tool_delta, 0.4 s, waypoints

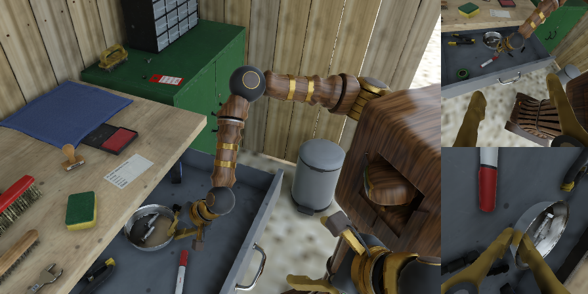R -125 815 575, -61 79 10, -78 -62 13, 4. L 158 509 320, -40 65 64, 57 -38 73, 100. Camera 1601, 0 65 76, 100 0 0

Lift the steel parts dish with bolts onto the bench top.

R518472419498500500496 L500500500500500500500
